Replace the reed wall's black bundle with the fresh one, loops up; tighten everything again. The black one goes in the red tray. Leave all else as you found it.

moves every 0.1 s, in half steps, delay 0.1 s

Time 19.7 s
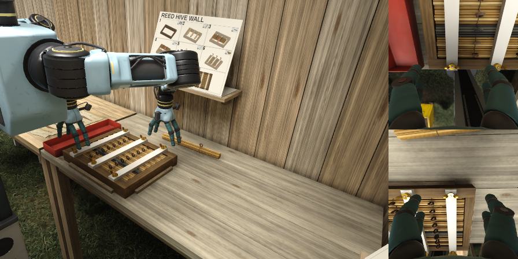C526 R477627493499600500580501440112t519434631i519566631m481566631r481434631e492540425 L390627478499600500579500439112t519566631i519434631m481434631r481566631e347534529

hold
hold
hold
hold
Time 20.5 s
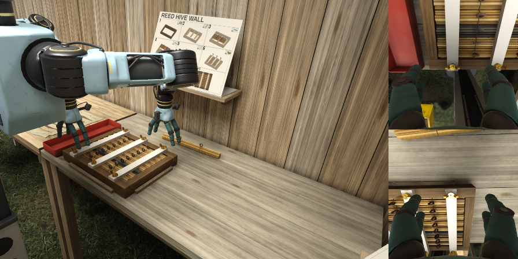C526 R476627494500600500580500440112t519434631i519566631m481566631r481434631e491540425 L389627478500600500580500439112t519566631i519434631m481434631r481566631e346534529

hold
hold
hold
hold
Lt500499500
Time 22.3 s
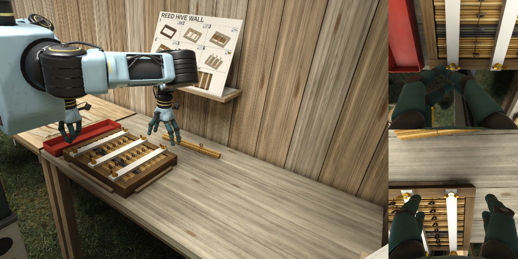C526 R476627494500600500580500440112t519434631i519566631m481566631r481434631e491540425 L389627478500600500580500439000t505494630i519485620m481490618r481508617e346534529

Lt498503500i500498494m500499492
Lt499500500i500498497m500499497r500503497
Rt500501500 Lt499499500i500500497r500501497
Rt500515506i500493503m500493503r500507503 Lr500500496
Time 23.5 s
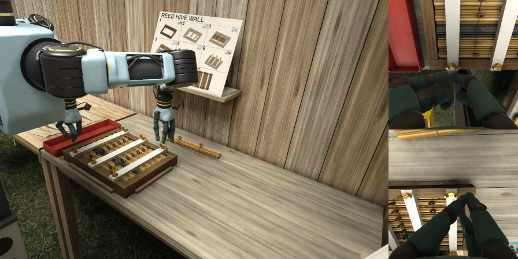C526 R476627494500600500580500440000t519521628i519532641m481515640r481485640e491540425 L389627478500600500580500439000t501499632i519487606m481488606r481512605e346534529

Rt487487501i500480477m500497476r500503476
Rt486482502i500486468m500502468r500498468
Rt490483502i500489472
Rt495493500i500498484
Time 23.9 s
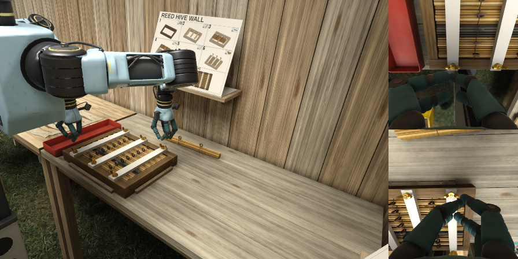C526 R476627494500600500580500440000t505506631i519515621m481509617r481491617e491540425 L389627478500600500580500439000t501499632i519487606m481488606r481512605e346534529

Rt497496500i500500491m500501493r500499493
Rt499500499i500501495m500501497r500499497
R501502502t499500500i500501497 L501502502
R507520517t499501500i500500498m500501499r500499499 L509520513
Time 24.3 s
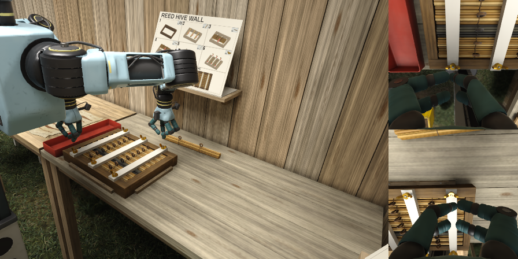C526 R476627494500600500580500440000t502500631i519514607m481512606r481488606e491540426 L389627478500600500580500439000t501499632i519487606m481488606r481512605e346534529

R512540532500498500500t499501500 L519542524500498500500
R514556531t499500500 L517558523e493556499
R506562520t499500501i500499499 L507562514e484568499
R491546509 L490544507e469556501
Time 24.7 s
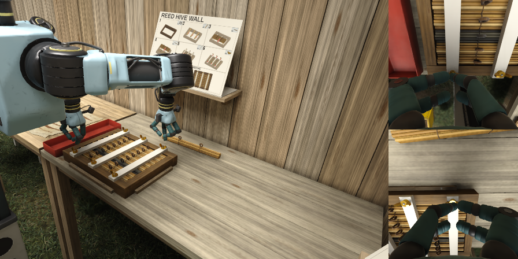C526 R478634498499600499580500440000t502501631i519514606m481512605r481488605e487546431 L392634482499600500580500440000t501499632i519487606m481488606r481512605e346541529

R475524504 L475522504e462534500
R461504495 L461504495e448524500
R453498484 L453500484e447526498
R462496466 L463498468e472530494
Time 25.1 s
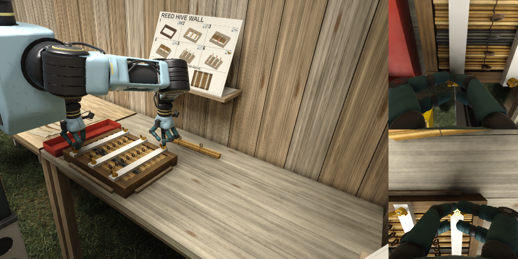C526 R474638499500600500580500440000t501501632i519513606m481512605r481488605e486547432 L388638482500600500580500440000t501499632i519487606m481488606r481512605e338547529

R478496450t500499500 L478498450e504528495
R508496446500500500500 L505496445500498500500e538522496
R531496452 L530496450e558518494
R550496474 L549496472t499503501e555512494
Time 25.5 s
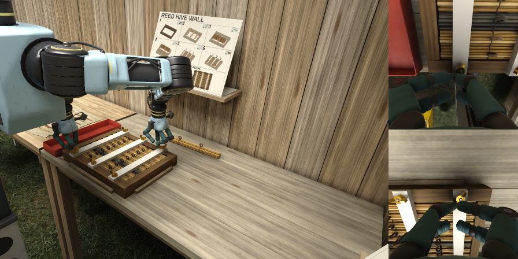C526 R471638492500600501580500441000t502498633i519513606m481512605r481488605e490545426 L385638476500600500580500441000t502497631i519487606m481488606r481512605e342551528

R554498499 L555498498
R544500529t500504498 L546498528t499505502
R527500547 L525500548t500505501
R499500555t500504498 L497500554t500503501
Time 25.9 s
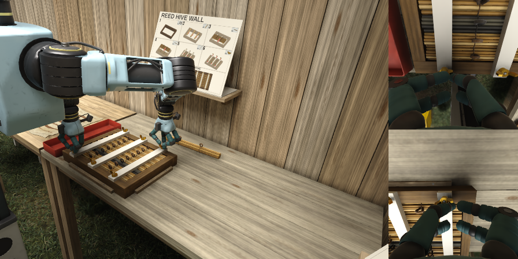C526 R479637492500600500580500441000t501501632i519513606m481512605r481488605e490546427 L393637476500600500581500441000t501500633i519487606m481488606r481512605e346551528

R471500547 L471500547
R448498525 L451500523
R438496499t499497501 L442500497t500497499
R448496471t499496502 L451500471t500496498
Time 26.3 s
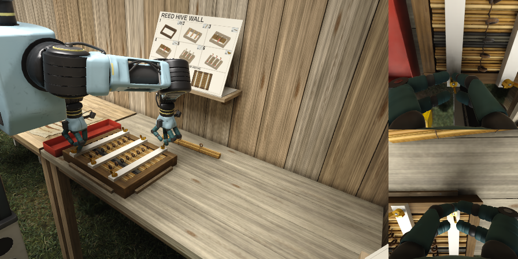C526 R476638500500600500580500440000t502505630i519513606m481512605r481488605e486547432 L389638483500600500581499441001t501504634i519487606m481488606r481512605e337549529

R468498451t499495502 L468500451t500495498
R498500445 L497500443t499495498
R524500447 L523498445e563520494
R547498469t499500500 L545498465
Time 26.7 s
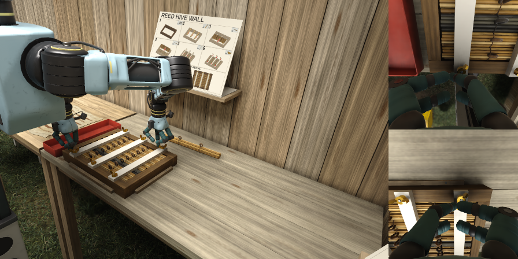C526 R471637493500600501580500441000t501499633i519513606m481512605r481488605e490545427 L384638477501600500581500441000t502496631i519487606m481488606r481512605e340552528

R556500491 L555498489
R549500520t499503499 L550500519t499504501
R533500541 L535500540t499504501
R506500554 L507500553t499505501
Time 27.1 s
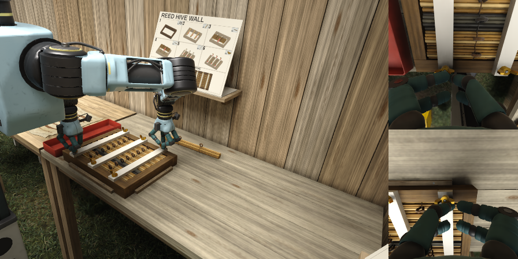C526 R479637492500600500580500441000t501497634i519513606m481512605r481488605e490546426 L392637475500600500581500441000t501497631i519487606m481488606r481512605e346551528

R480500553t500502499 L481500550t499504501
R456500532t500500499 L457500534
R444498509 L444500509
R446498479t500497501 L449500480
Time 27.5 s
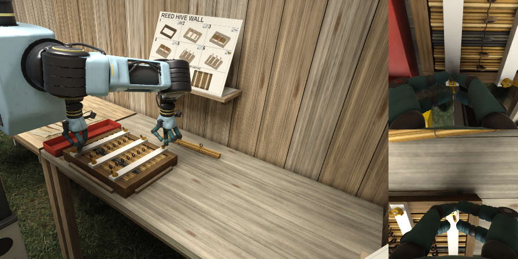C526 R476638499500600500580500440000t501504631i519513606m481512605r481488605e486548432 L390638483500600500581500441001t501504634i519487606m481488606r481512605e337549528

R460496458t499497501e516484483 L462500457t499497499
R487498446t499497501e524482472 L488500443t499496498e534518496
R516498444t499497501 L514498441t499497499
R542498460 L539498457
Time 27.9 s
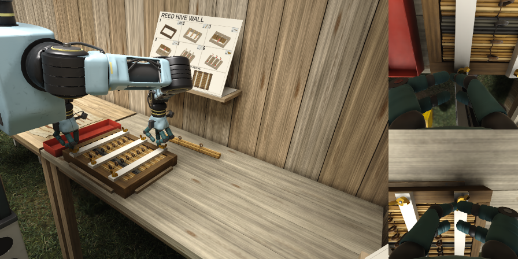C526 R471637494500600501580500441000t501500632i519513606m481512605r481488605e490544428 L384638477501600500581500441000t501498632i519487606m481488606r481512605e339551528

R553500481t499500500 L552500479t499502500
R551500511 L553500511t499503501
R539500536t499504498 L543500534
R515500551 L515500551t499505501
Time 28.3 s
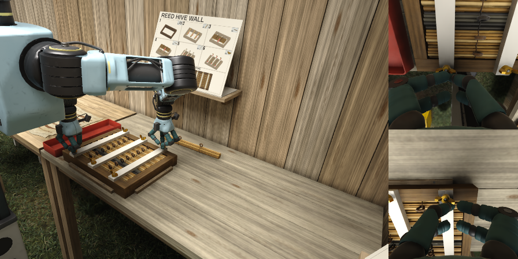C526 R478637491500600500580500441000t501496634i519513606m481512605r481488605e490545426 L392637475500600500581500441000t501497631i519487606m481488606r481512605e345552527

R490500555t500504498 L489500553
R462500540t499501499 L464500539t500503500
R444498518t499499500 L448498516
R443496487 L445498486
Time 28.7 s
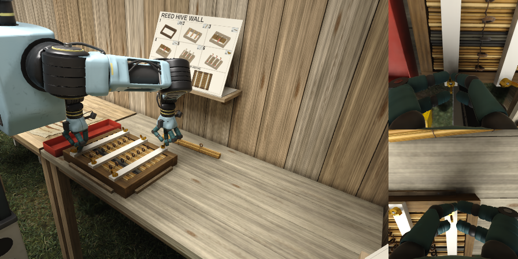C526 R477638499500600500580500440000t501504631i519513606m481512605r481488605e486547432 L390638483500600500581500441001t501504633i519487606m481488606r481512605e337549528

R454496463t499497501 L455498462t499496499
R479498448t499496501 L478500446t499495498e522512500
R506498443t499497501 L505500441t499498499e552520495
R535498455 L532498454t499500500
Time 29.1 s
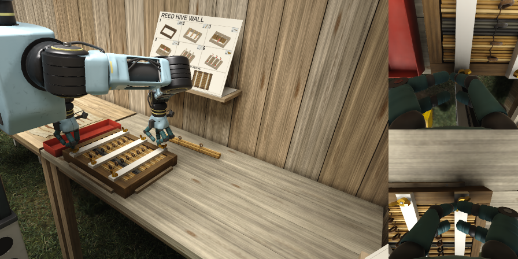C526 R470637494500600501581500441000t501500632i519513606m481512605r481488605e489545428 L384637478501600500581499441000t502499632i519487606m481488606r481512605e338551528

R552500475t499500500 L550498471t499501500
R554500503t499502499 L555498501
R544500529 L548500527t499505502
R522500547t500504498 L524500546
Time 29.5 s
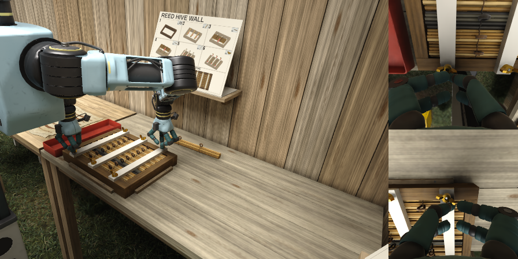C526 R478637491500600500580500441000t501496634i519513606m481512605r481488605e491545426 L391637474500600500581500441000t501497631i519487606m481488606r481512605e345553527

R499500555t500505498 L499500555t499504501
R469500544 L470500543
R453496527 L454496524
R462480509t499498501 L462484509t499498499
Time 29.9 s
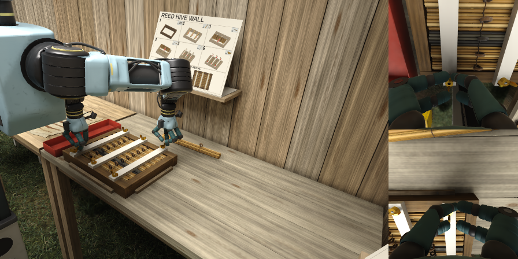C526 R478638499499600500580500440000t501504631i519513606m481512605r481488605e486547431 L391637482500600500581500441001t501504633i519487606m481488606r481512605e338550528

R483466498t499496501 L483470498
R498454488t499496501 L498456488
R504450478t499497501e518464482 L504450478t499496498
R506454472 L506456472t500497499
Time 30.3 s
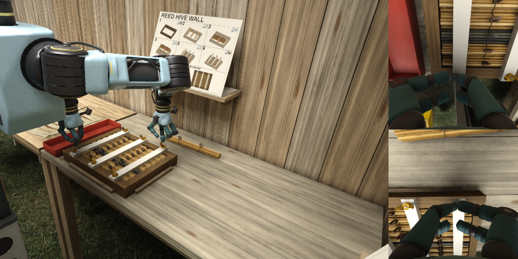C526 R475632499500600500580500441000t501501632i519513606m481512605r481488605e488543430 L388632482501600500581499441000t501502633i519487606m481488606r481512605e335547529

R504464473t499500500 L503464471
R502478478t500501500 L500478479
hold
hold
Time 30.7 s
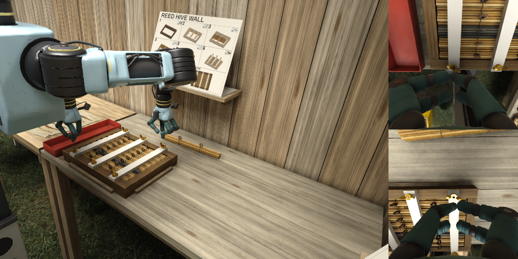C526 R475626495500600501580500441000t501500633i519513606m481512605r481488605e491539427 L389626478500600500581500441000t501499632i519487606m481488606r481512605e338546529

Lt500501500
hold
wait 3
L500498496
hold
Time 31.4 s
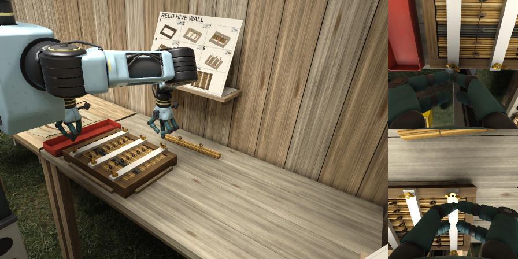C526 R475626495500600500580500441000t501501633i519513606m481512605r481488605e491539427 L389626478500600500581500441000t501500632i519487606m481488606r481512605e338546529

hold
L499500498
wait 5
R483500477 L517500523e503488501
R464500453 L539502552e504480503
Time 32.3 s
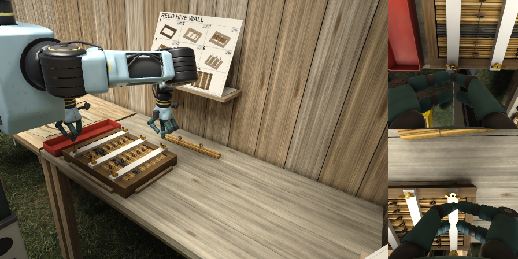C526 R475626495500600500580500441000t501501633i519513606m481512605r481488605e491539426 L389626478500600500581500441000t501500632i519487606m481488606r481512605e338546529

R442502424 L564502584
R428502407 L580502605
R418504392 L589502618
R415504386 L593502625
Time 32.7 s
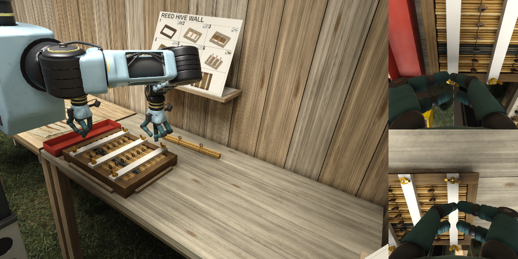C526 R466627483500600501580500441000t501501633i519513606m481512605r481488605e495536419 L399627492500600500581500441000t501500632i519487606m481488606r481512605e340543529

R414506383e514494466 L594502627
R413504385e509496475 L594504627
R413504385e508498480 L593504625
R415508389 L591506622
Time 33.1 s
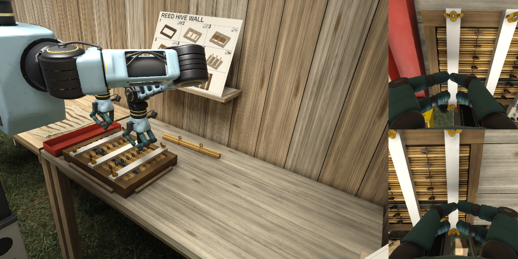C526 R452628463501600501580500441000t501501633i519513606m481512605r481488605e497535413 L415628514499600499581500441000t501500632i519487606m481488606r481512605e348543529

R427524405 L579518608
R445540425 L566534587
R467554454 L540550556
R482554478498498501500e493548508 L518556526
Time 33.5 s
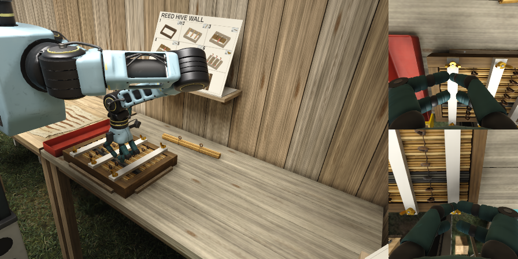C526 R441632448500600501580500440000t501501633i519513606m481512605r481488605e497540414 L428631532499600499581500441000t501500632i519487606m481488606r481512605e359548526

R482538496e495542507 L494544510
R472518503e491534514 L475524504
R460504496e486528521 L460506496
R451498485 L451500485
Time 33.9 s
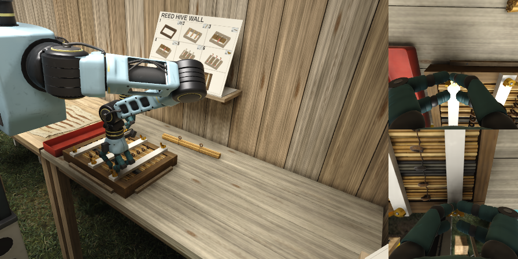C526 R438638447500600500581500441000t501501633i519513606m481512605r481488605e496547416 L428638535500600500581500441000t501500632i519487606m481488606r481512605e358550525

R462498466 L462498466
R478496450t500498500 L478498450
R507496444t499498500 L505496445
R529496453t499498500e524496438 L529494451t499500500
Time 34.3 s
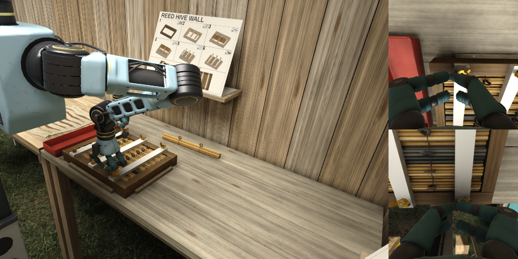C526 R432638442500600500581500441000t502499633i519513606m481512605r481488605e496549415 L422638530501600500581500441000t502498632i519487606m481488606r481512605e354549527

R548498475t499501499e524496429 L549496472
R555498501t500503498 L555498498t499503501
R544500529t500504498 L546500528t499505502
R528500549t500506498 L525500548
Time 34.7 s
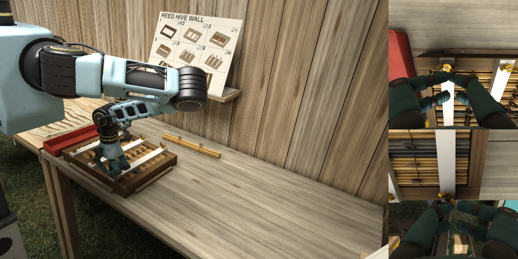C526 R439637439500600500581500441000t501496633i519513606m481512605r481488605e499547405 L429637526500600500581500441000t501497631i519487606m481488606r481512605e361551524

R498500556t500504498 L497500554t499504501
R472500551t500502499 L471500547
R450500526 L449500524
R441498499t499500500 L441498499t500498499
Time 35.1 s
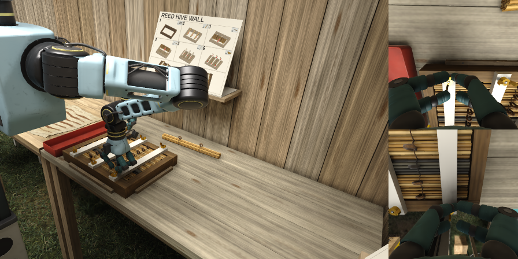C526 R439638447500600500581500441000t502504630i519513606m481512605r481488605e497549412 L430638534500600500581500441001t501504634i519487606m481488606r481512605e359551525

R449498472t499498501 L449498472t500496499
R466498452 L464500449t498495498e481490508
R494498442t499496501 L493498440t498497498
R521500446t499496501 L521498446t498499498
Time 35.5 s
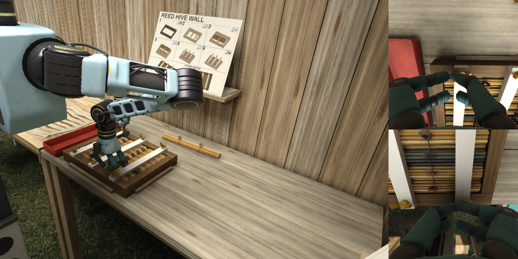C526 R432637443500600500581500441000t501503631i519513606m481512605r481488605e496551413 L422638531501600501581500441000t502499633i519487606m481488606r481512605e353548527

R546500467t499497501 L545498465
R555500494 L556500491t499503501
R551500523e509492466 L550500521t499503501
R534502543t499503499 L533500541t499503501
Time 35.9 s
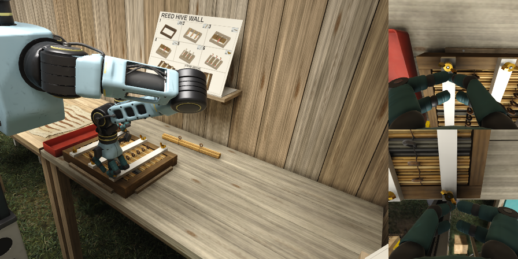C526 R438637438500600500581500441001t501496634i519513606m481512605r481488605e499548405 L429637526500600500581500441000t501497631i519487606m481488606r481512605e361550524

R508502554t500504499 L505500552t499504501
R480502553t500503499 L479500550
R455500535 L455500535
R442498510t500499500 L442500510
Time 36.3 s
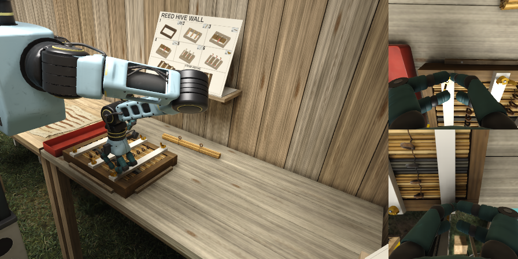C526 R440638446500600500581500441000t501503632i519513606m481512605r481488605e497550410 L430638534500600500581500441000t501502633i519487606m481488606r481512605e360550525

R447498480t500498501 L447498480
R459498456t499497501 L459498456
R488498443t499496501 L484498440t498497499
R513498443t499496500 L512498442
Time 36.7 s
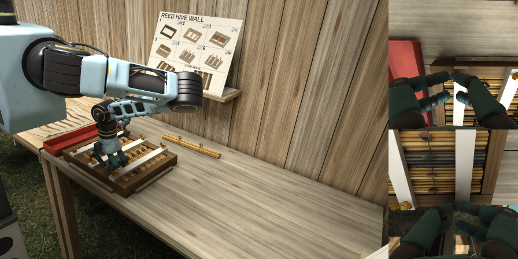C526 R432637444500600500581500441000t501501632i519513606m481512605r481488605e496553412 L423638532501600501581500441000t502500632i519487606m481488606r481512605e353549527

R540500461t499498500 L539498459
R553500486 L553500481t499502500
R552502513 L553502511t499502500
R540500538t499503498 L539502536
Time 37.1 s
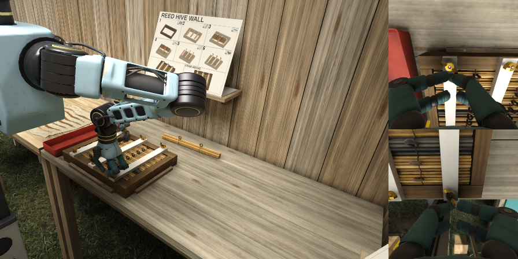C526 R438637438500600500581500441001t501495634i519513606m481512605r481488605e499550403 L428637526500600500581500441000t501497631i519487606m481488606r481512605e360550525

R516500552t500505498e494490532 L514500552t499503501
R490500557t500504498 L488500554t499504501
R461500543 L461500538
R445498520t499500500 L444498518t499501500
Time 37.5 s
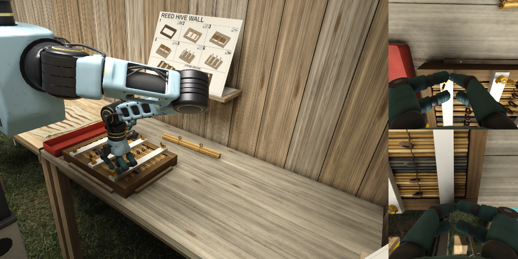C526 R441638446500600500581500441000t502503631i519513606m481512605r481488605e497550410 L431638533500600500581500441000t501502633i519487606m481488606r481512605e360551525

R443498487t499498501 L442496488t499499499
R454496463t499496501 L454498463t499497499e465484511
R478498446 L476498442t498497498
R505498441t499497501 L504498439t498498498
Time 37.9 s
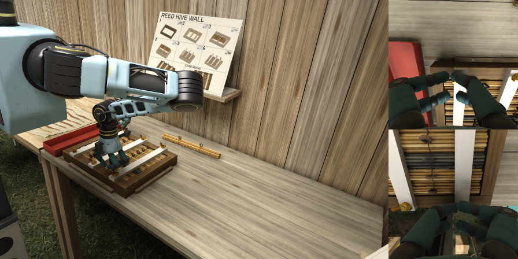C526 R432637445500600500581500441000t501502632i519513606m481512605r481488605e496552413 L423638532501600501581500441000t501500633i519487606m481488606r481512605e353548527

R533500455 L534496453
R551500477 L551498473t499502500
R555500505 L555500505
R545500530t499503499 L544500529t499505501
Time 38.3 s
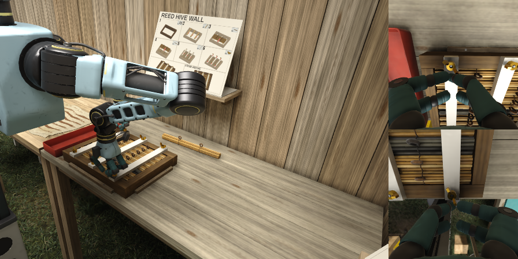C526 R437637438500600500581500441000t501497633i519513606m481512605r481488605e499550404 L427637526500600500581500441000t501497631i519487606m481488606r481512605e359550525

R523500549t499504498 L521500548
R498500556t499504498e488496547 L496500552
R470500545 L470500543
R453496527t499499500 L455496526t498500500
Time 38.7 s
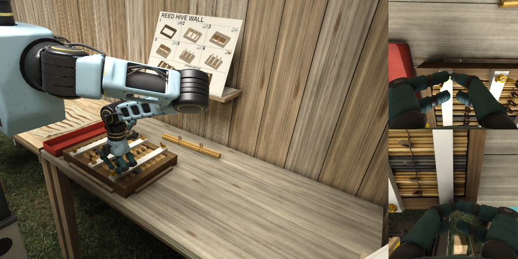C526 R441637445500600500581500441000t501503631i519513606m481512605r481488605e498549409 L431637533500600500581500441000t501502633i519487606m481488606r481512605e361550524

R460482510t499498501 L463482511t498500500
R481468499t499497501 L480468501
R497456486t499496501 L495454487t499496498
R503450476 L502448474t499495498
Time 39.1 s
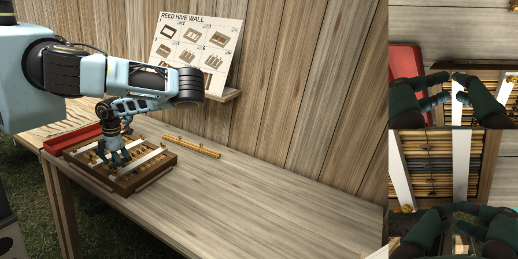C526 R436634448500600500581500441000t501502632i519513606m481512605r481488605e497548412 L426634535501600500581500441002t501504634i519487606m481488606r481512605e356548526

R503456471t500499500 L503452471t500496498
R504464473 L504464473t500498499
R502478483 L502478483
hold
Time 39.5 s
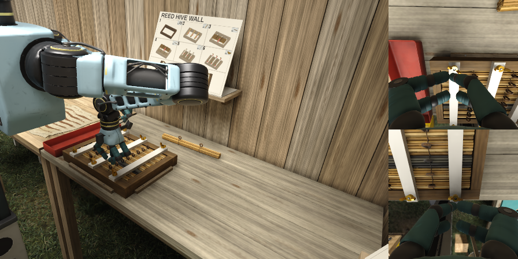C526 R437627443500600500581500441000t501500632i519513606m481512605r481488605e499545407 L427627531500600501581500441000t501500632i519487606m481488606r481512605e355544527

hold
hold
hold
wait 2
R477502521 L526502482
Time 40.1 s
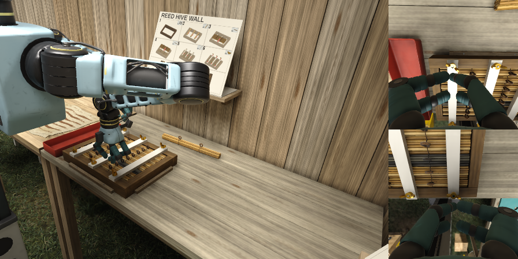C526 R437626443500600500581500441000t501500632i519513606m481512605r481488605e499544407 L427626530500600500581500441000t501500632i519487606m481488606r481512605e355544527

R453504547 L559504467
R424508578e449522617 L596506447
R406512597 L617510439
R405524595 L614522438500500500500
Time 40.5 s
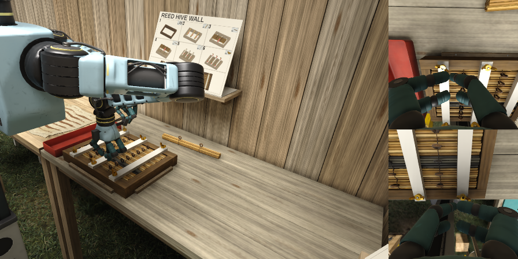C526 R429627451500600499581499441000t501500632i519513606m481512605r481488605e492548423 L438627525500600500581500441000t501500632i519487606m481488606r481512605e368547522

R418538579 L597538444
R445552549 L564552462
R470556525 L529556478
R479542511 L498542496
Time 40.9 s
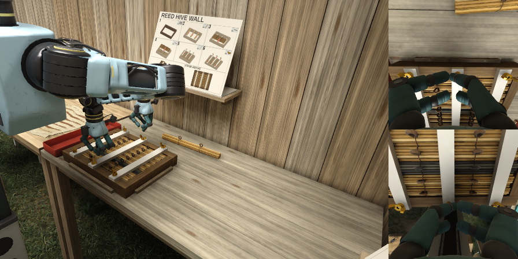C526 R416634464500600499581499441000t501500632i519513606m481512605r481488605e481555435 L453634517499600499581501441000t501500632i519487606m481488606r481512605e382554511

R474524507 L477522503
R461508498 L462506500
R454500486 L452498487
R462498466 L460496467
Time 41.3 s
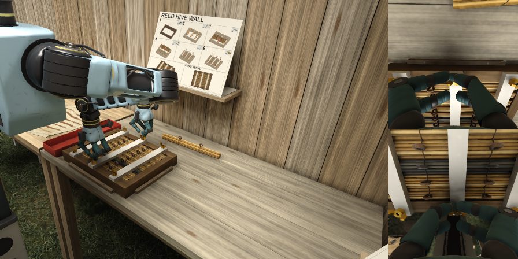C526 R411638465500600500581500441000t501500632i519513606m481512605r481488605e477558438 L450638517500600500581500441000t501500632i519487606m481488606r481512605e378554515

R478496450 L477496449
R505496445 L506494443
R530496450 L530494450
R550498474 L549496477
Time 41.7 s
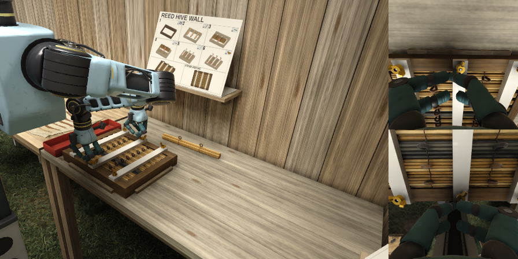C526 R409638458500600500581500441000t501499633i519513606m481512605r481488605e479558436 L447637510500600500581500441000t501497631i519487606m481488606r481512605e378553515

R556498500 L555500501t499503501
R545500530t500503499 L544500529t499504502
R525500548t500504499 L524500546t499504502
R498500556t500504499 L494500553
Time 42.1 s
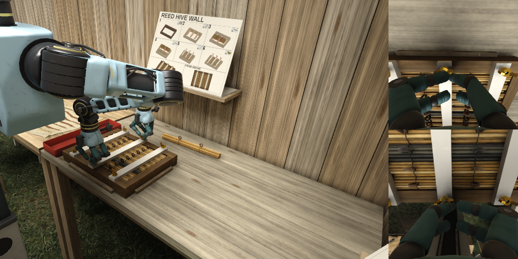C526 R417637458500600500581500441000t501500632i519513606m481512605r481488605e483556433 L455637510499600500581500441000t501500633i519487606m481488606r481512605e384555509

R469500548 L469500548t500502501
R450500526 L449500527t500500499
R442498501e463506533 L442498501t500498499
R451498471t500498500e476506519 L449498472
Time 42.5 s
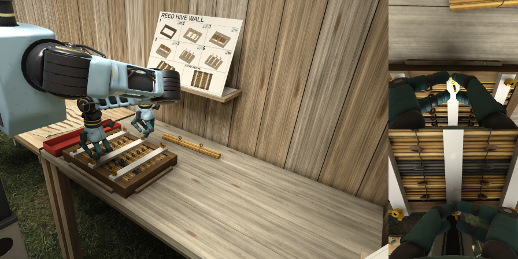C526 R413638465500600500581500441000t501505631i519513606m481512605r481488605e478557438 L452637517500600500581500441004t501507635i519487606m481488606r481512605e379554514

R468498451 L461500448
R493498443t499497501 L490498438t498496497
R521498446t499496501 L520496444t498499498
R546500467t499497501 L546498467t499500499
